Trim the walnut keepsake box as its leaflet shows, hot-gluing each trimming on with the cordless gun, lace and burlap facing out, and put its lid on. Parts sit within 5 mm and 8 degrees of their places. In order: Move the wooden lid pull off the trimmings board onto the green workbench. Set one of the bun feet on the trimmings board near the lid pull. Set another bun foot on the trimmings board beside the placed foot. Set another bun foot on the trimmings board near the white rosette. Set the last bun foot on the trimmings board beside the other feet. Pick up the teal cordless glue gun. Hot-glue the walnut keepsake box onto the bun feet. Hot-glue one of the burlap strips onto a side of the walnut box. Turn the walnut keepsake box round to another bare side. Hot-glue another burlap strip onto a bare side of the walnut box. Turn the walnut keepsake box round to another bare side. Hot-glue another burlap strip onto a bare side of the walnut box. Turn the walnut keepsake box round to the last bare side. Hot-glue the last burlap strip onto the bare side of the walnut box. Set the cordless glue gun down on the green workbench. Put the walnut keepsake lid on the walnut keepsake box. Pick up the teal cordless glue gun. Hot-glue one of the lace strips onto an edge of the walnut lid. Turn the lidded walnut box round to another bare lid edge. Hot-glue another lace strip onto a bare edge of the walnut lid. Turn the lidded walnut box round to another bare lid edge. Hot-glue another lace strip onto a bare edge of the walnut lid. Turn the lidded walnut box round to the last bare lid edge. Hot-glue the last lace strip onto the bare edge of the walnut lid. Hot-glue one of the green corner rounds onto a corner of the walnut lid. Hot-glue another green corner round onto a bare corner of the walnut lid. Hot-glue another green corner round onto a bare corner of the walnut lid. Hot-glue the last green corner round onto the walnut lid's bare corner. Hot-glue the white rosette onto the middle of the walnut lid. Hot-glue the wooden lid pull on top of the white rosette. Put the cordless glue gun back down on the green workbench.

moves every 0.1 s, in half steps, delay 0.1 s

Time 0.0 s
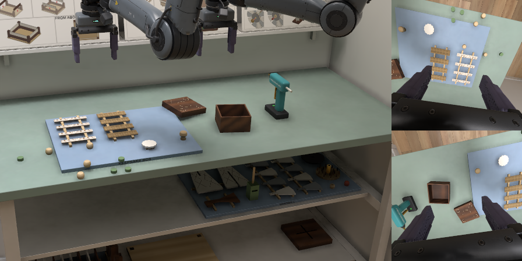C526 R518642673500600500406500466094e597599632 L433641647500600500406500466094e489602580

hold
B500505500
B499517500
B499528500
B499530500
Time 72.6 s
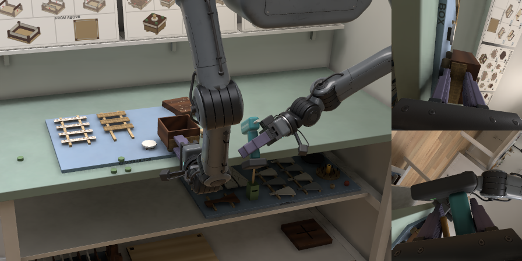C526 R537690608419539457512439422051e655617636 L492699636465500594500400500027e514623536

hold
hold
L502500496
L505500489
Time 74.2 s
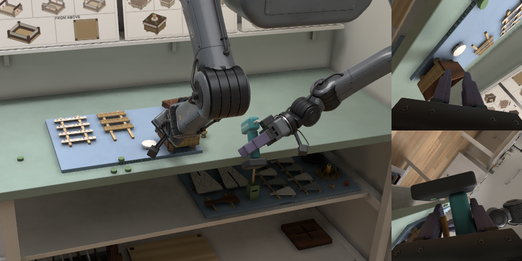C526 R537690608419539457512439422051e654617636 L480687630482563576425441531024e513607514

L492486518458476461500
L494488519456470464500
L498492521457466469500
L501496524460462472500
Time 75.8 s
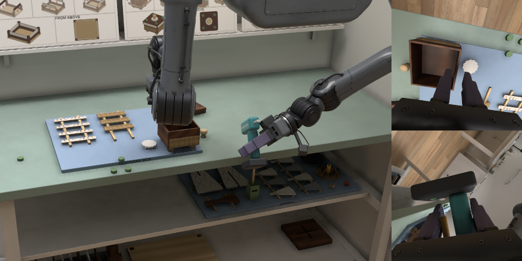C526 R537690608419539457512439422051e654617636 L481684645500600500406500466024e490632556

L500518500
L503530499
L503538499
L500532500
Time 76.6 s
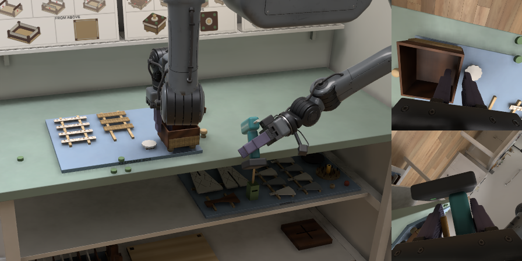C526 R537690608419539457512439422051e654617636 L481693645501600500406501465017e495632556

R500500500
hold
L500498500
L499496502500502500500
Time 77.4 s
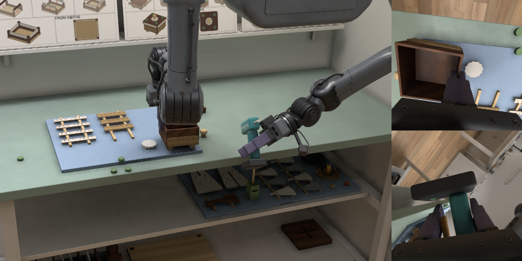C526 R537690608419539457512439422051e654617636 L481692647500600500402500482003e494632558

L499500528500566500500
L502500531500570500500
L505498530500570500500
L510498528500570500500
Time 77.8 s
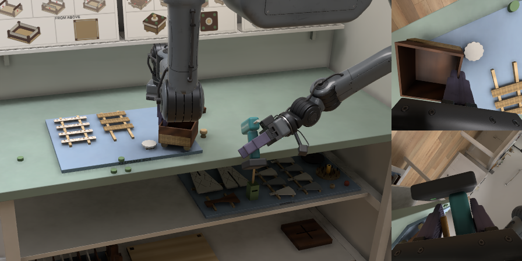C526 R537690608419539457512439422051e654617636 L481692654500600500406500534003e494633564

L513500525501570498500
L516500524501570498500
L519500521500570500500
L521500517500564500500
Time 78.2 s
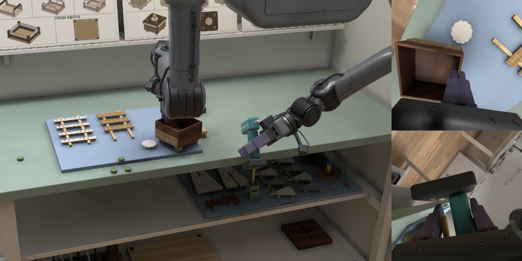C526 R537690608419539457512439422051e654617636 L485692659500600500438500578003e495633569

L520500515500556500500
L513504510500540500500
L507506505500522500500
hold
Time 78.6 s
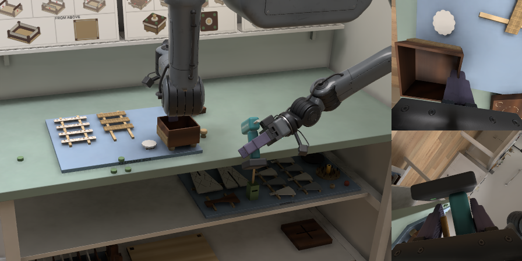C526 R537690608419539457512439422051e654617636 L488693661500600500465500594003e495633572

L502502501500502500515
L500500500
hold
hold
hold
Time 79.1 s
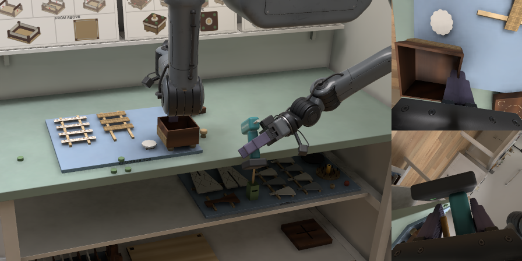C526 R537690608419539457512439422051e654617636 L488693661500600500466500594016e495633572

hold
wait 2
R483502499500500500507 L500492500
R462506497 L500480500
R431512493e446530504 L489466500
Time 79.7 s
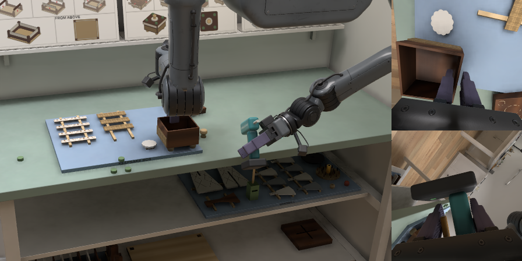C526 R535691608419539457512439422051e651619636 L488692661500600500466500594018e495633572

R406516491 L477460503501500503521
R391518491 L447470508500502504500
R385520489 L417486513500504506500
R385520491 L397502513
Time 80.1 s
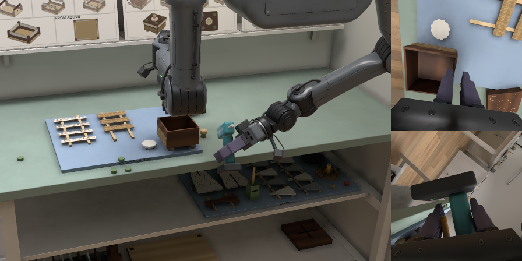C526 R514695606419539457512438422051e631627635 L479685662498600500467499594019e494633575

R389518491 L387514516499500502500
R404516492 L388528518498498499500
R424512494 L395536519499496497500
R455506499 L407540520502498496500
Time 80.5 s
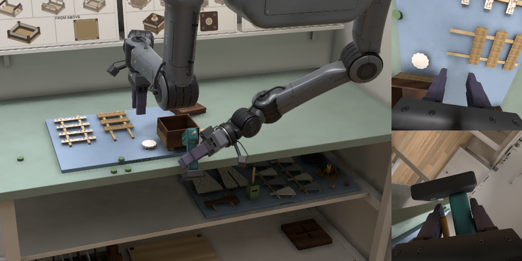C526 R491699603419539457512438422051e610631633 L455689666498600499467500594039e487632584

R483502499 L423540518502500496500
L452530512
R502500501 L477516508
L490506502
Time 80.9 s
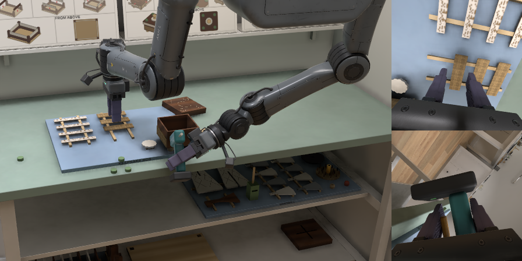C526 R487699603419539457512439422051e607631633 L441697669500600500466500594039e480630590

hold
hold
hold
R499502502500500500490 L500508500
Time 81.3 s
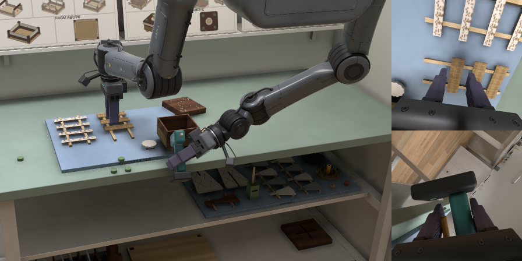C526 R487700603419539457512439422051e607631633 L440697669500600500466500594039e480630590

R498502504 L501518498
R498502506502500501500 L501528498
R500502506 L500536500
R503500503499500502490 L500530500
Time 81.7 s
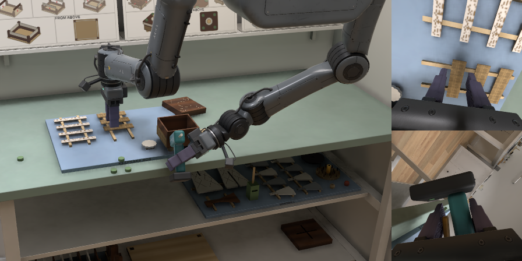C526 R487700604419539457512439421048e607631633 L440703669500600500466500594039e478630590

R506500502499500502490 L500518500503500499461
R513500505500500500490
R521500507501500498490 L500504500500500500500
R528500510500500500490
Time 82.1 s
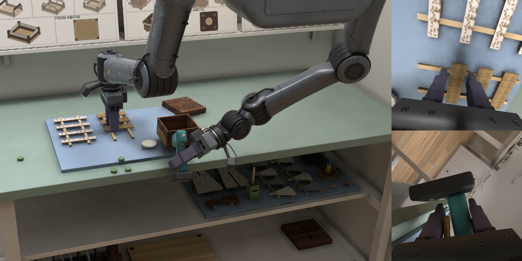C526 R490700605418539457512439421047e609631634 L440705669500600500466500594039e477630590

R528498510
R525498508
R519498506
R514500504 L502504501
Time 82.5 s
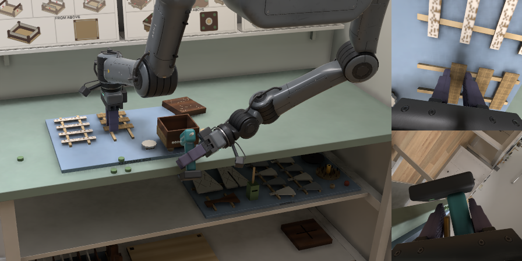C526 R495700607418539457512439422046e615630635 L440705669500600500466500594027e477630590

R506500502e502498510
hold
hold
hold
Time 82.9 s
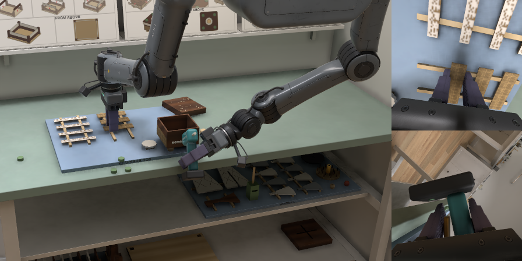C526 R496700607418538457512439422046e615630636 L440705669500600500466500594027e477630590

R506498502500500500509 L503496499500500500509
R511498505 L503488497502500501500
R519500506 L511470494510498502500
R521498507 L522456483521496507500
R519500506500500500509 L541450465536494513500
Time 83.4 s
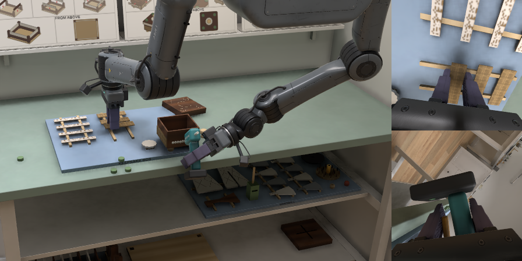C526 R498700609418539457512439422050e618630636 L442700668498600506465494593027e483632583

R514500504 L558446450550492516500
R507500499500500500509 L566444441557492515500e549486315
R503498497 L572446437559494514500e536460309
R506492492 L576452436561496515500e539438319
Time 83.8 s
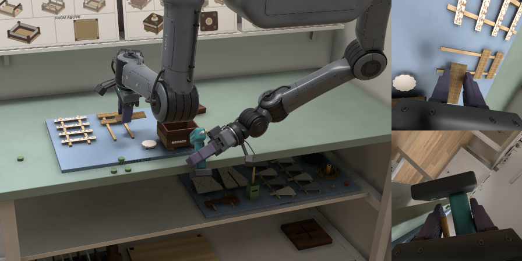C526 R501700609418538457513439422051e620629637 L454689657486590541463457582028e493629546

R518486488 L580460432560498516500e555424343
R547480487 L579470429560498516500e568418372
R575476492 L579482429560498516500
R598476500 L580502434559498520500
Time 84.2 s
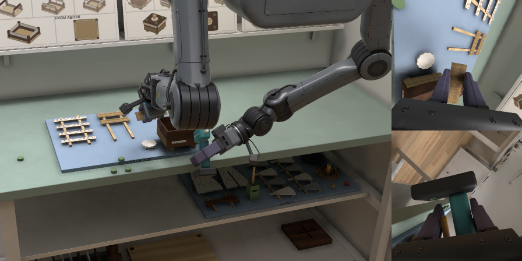C526 R508697607418539457512439422051e631627636 L471681643476562575469422554028e506612517

R604476504 L577520439558498522500
R602478506 L572542452554498527500
R591480505 L563564463549500529500
R564484503 L550568480537500526500
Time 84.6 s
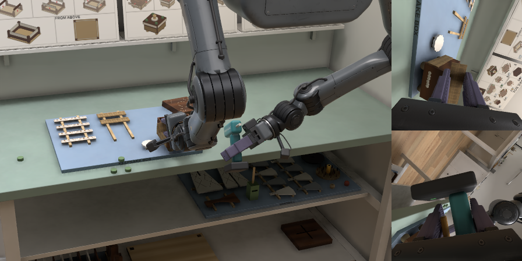C526 R531692607418539457512439422051e651619636 L488687631467521592485403517028e514613520

R533490503 L535560493525500523500
R511496500 L518540499515500517500
L506520500506500507500
L501508498
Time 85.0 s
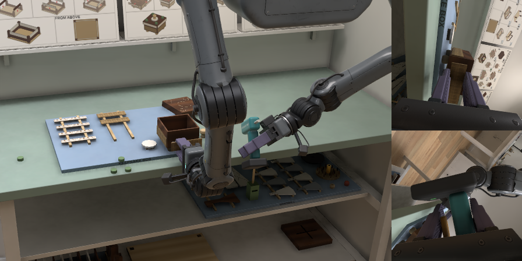C526 R538690608418539457512439422051e655617636 L494698629466500594500400500028e515621532

L501502498500500500500
L500500500
hold
L499500502500500500490
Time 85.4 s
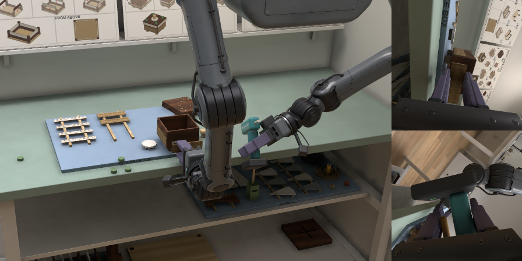C526 R537690608418539457512439422051e655617636 L494699629466500594500400500028e515621532

L498500506
L497500512
L493498521
L490498528
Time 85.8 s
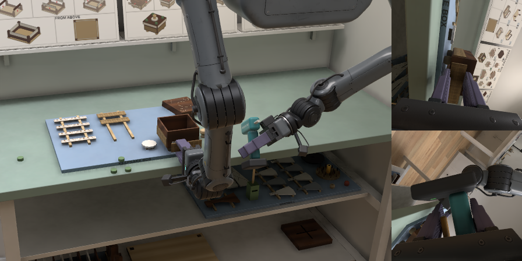C526 R537690608418539457512439422051e654617636 L494699631466500594500400500027e514622534

L490500528
L493500523
L496500516
L495500511
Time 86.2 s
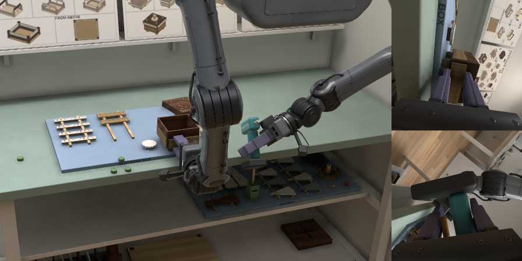C526 R537690608418539457512439422051e654617636 L492699637466500594500400500027e513623536

hold
L498500504
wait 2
L500500500
hold
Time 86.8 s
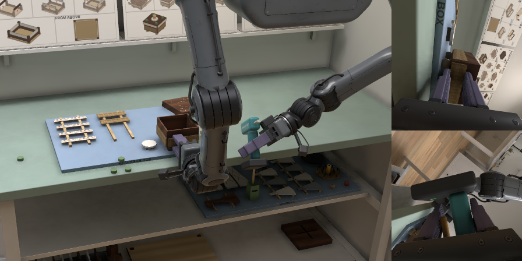C526 R537690608418539457512439422051e654617636 L492699637466500594500400500027e513623537

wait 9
L501500498
L502500496
L503500493
L503500493
hold
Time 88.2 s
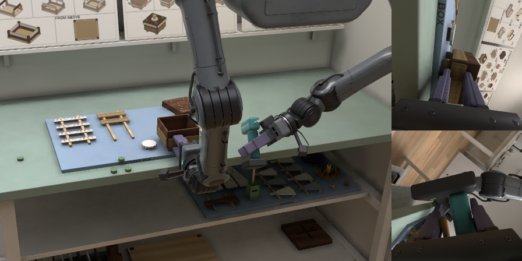C526 R537690608418539457512439422051e654617636 L492699636466500594500400500027e513623536

L501500498
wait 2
L500500500500502500510
hold
L500500500500500500500
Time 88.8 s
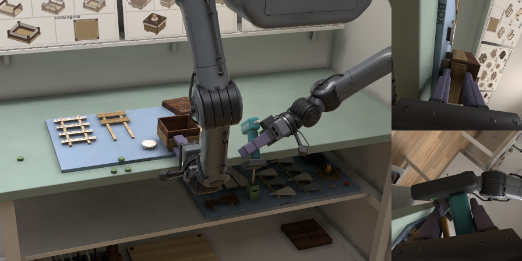C526 R537690608418539457512439422051e654617636 L492699636467500594500400500027e513623536

hold
hold
hold
L501500498
L503500493
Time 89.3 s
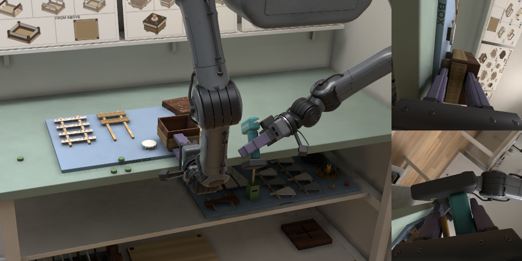C526 R537690608418539457512439422051e654617636 L492699636466500594500400500037e513623536

L504500484
L502496475499500493500
L496490468494500484487
L483482473487500469500
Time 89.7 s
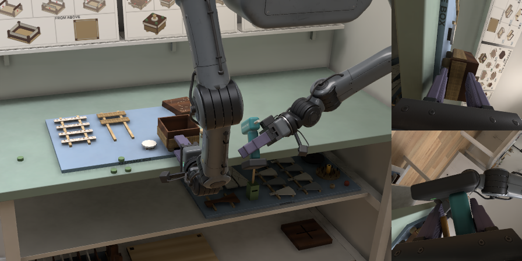C526 R537690608418539457512439422051e654617636 L493698632466502594496400501037e514620530

L471476481482500456500
L465472490478498450500e503452436
L465472496473496445500e504456448
L470474500470494446500
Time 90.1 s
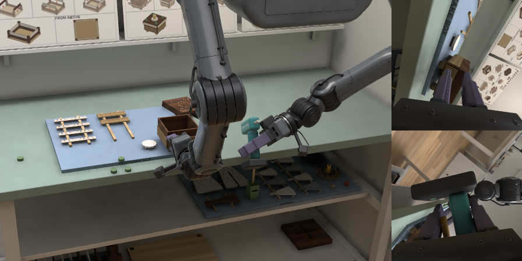C526 R537690608418538457512439422051e654617636 L486693628470527591462409515024e514610517

L472474504468492448500
L477476508464488450500
L482480512463484454500
L488484514460480455500
